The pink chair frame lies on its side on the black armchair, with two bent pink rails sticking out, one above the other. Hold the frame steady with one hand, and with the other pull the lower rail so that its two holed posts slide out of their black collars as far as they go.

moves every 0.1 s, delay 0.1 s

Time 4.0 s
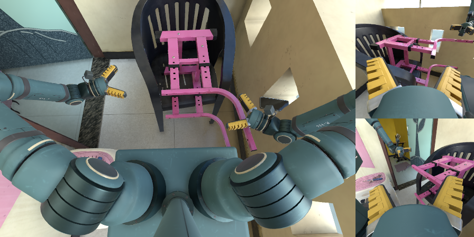C569 R552651316412507546546490588087e620567294 L442657354592507538536513408087e381580298

hold
R498499503501500498500 L503503497500500501500
R495498509501500496495 L509509493501500504495
R490497516502500493500 L517517487502500507500
R486497523503500489493 L523523482503499509491
R483496528505500486500 L529529477504499511500
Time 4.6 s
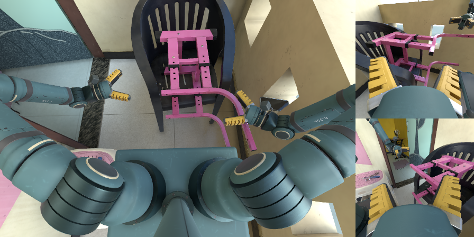C569 R549650322413514547544483588079e617563296 L448664349591514538536519408079e380582298

R480495531505500484496 L532533475504499513495
R478496533505500484500 L535536475504499515500
R478496534505499484495 L536537477504499515496
R478498533505500484500 L535538480504499514500
R478498533505500483500 L535539482504499514500
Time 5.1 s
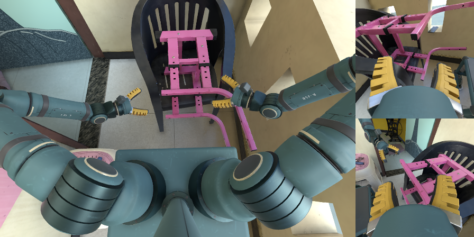C569 R539649337418532548537466586071e609555302 L464680338586530541532533411071e378594296

R479499530505500484495 L532537486504499514495
R482500527504500486500 L530532489504500512500e505548489
R484501525504500488495 L527530492503500511495e518525518
R483502528504500487500 L529534496504500512500
R481504531505500485500 L531540499504499514500
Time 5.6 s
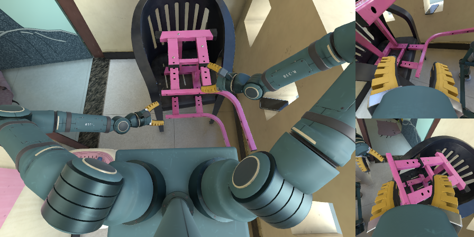C569 R529649354429549551525450583064e595549311 L481699332577545545524545414064e383620297

R479506533505500484500 L533544502504499515500
R479508534505500483500 L534546506504499516500e557521547
R481511534505500483500 L533546511504499515500e558524537
R482513533506500483500 L531544513504499515500e558523530
R485516530505500484500 L529540515504499514500e557520524
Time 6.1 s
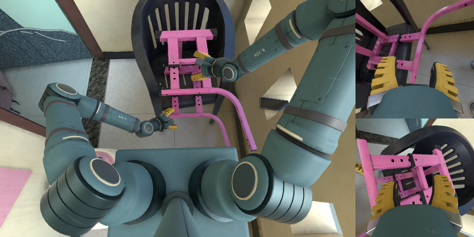C569 R520653369443561555510439579064e579547319 L497720335564558550513555418064e405628315

R489517526504501486500 L525535515504499512500e551517517
R494515520504501489500 L519526514503499510500e540512511
R497512514503500492500 L514520511502499507500
R499508508502500495500 L508511507501499504500
L503504502
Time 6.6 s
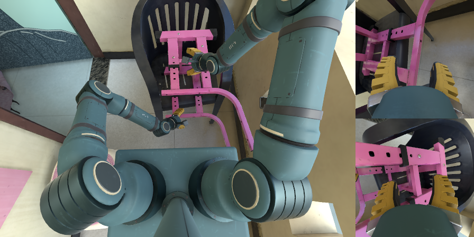C569 R515660380456568559497433574064e560549327 L507735341553566554504562421064e428636323

L501500500
hold
hold
R499504503 L503504503
R498510508 L507508506500500501500
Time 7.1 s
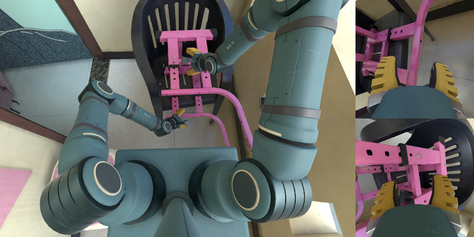C569 R515661381457568559496433574064e558550328 L508736342552566554504562421064e430637323

R497517513 L512513510
R496521517 L514517514
R495521518 L515519514
R496519517499501500500 L514517514
R496516513 L512514512
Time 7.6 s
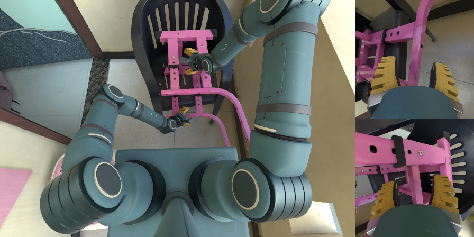C569 R513671389457568559497433574064e555560333 L515744348552566554503562421064e440643322

R497512510 L508511509
R498507506 L504507505
R500502503 L502502502
hold
R500500500500500500460 L500500500500500500460
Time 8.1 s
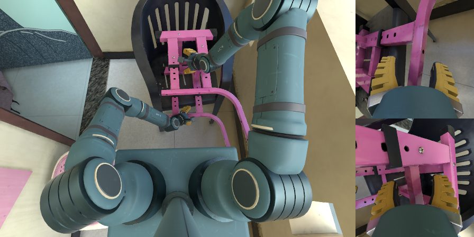C569 R512674392457568559497434575064e554564335 L517747351552566554503562421064e443645321

R500500500500500500460e505502500 L500500500500500500460e497502498
R500500500500500500460e505502500 L500500500500500500460
Re502501500
hold
R500500500501500500460 L499500500500500500460
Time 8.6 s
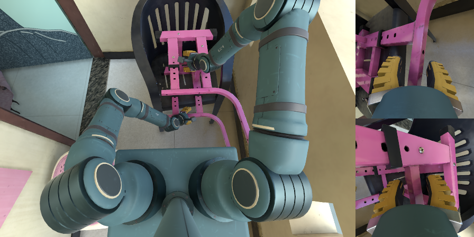C569 R512674392457568559497434575034e556564335 L517747351552566554503562421039e443646321

R500500500501500500490 L499499501500500500472
R500500500500500500490
R500500500500500500490
R500500501500500500490
R500500501500500500490
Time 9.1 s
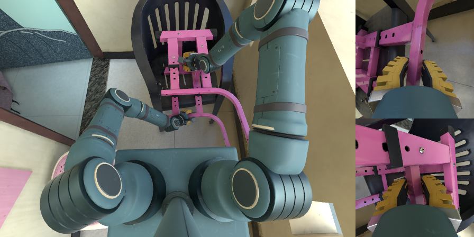C569 R512674391457568559497433574026e556564334 L517747350552567553503561421024e443646320

hold
hold
L499498502
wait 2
L499498500
R499499502 L500498497
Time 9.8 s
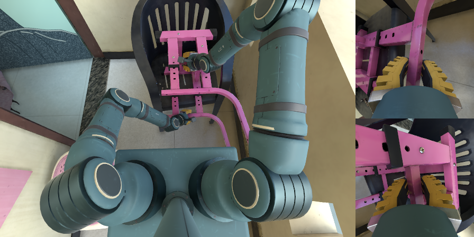C569 R512674392457568559497434575026e556564335 L517747350552567553503561421024e443646321

R499498503 L500498493
R499498504 L500498489
R499497505 L501499485
L501499483
L501499483
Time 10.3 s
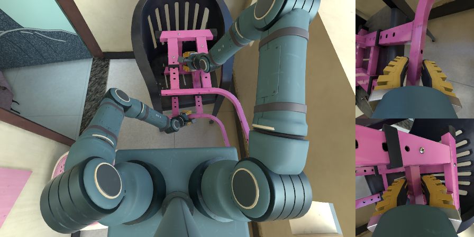C569 R512674392457569558497434575026e556564334 L517747347551567554503562421024e443646320

L501499483
L502499482
L502499483
L501499485
L501499487
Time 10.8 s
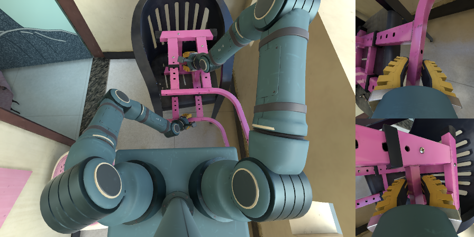C569 R512674392457569558497434575026e556564334 L517747343551567554503562421024e442646320

L501499489
hold
hold
R500498503 L501500495e496503497
R500500501502500501538 L500500499499501499540
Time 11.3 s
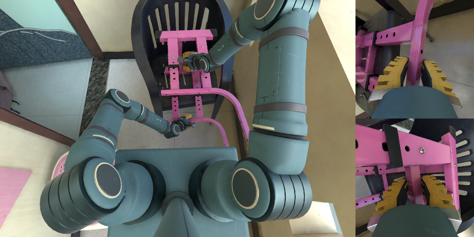C569 R512674391457569558496434575026e556564334 L517747342551567555503562422024e442647320

R500501500 L500500500500501499540
hold
hold
hold
hold
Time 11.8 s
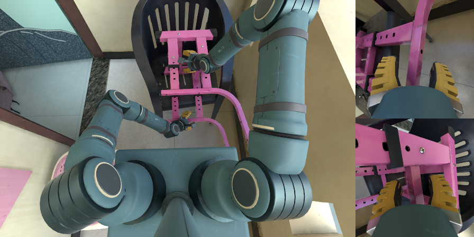C569 R512674392456568559497433574063e556565335 L517747343552566554503562421063e441647319

R501498499 L499499499
R502493494 L495493495
R504485487 L490486489
R506476479 L483478483
R508469473 L479473478
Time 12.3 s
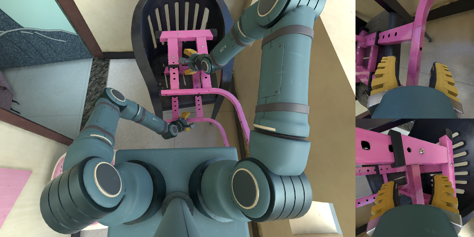C569 R514669387457568559497433574064e557558332 L513742338552566554503562421063e437643321

R508467471 L477471476e471481504
R508469473 L479473477e473484501
R507475478 L482478482
R504482485 L488484488
R502491492499500500500 L494492494
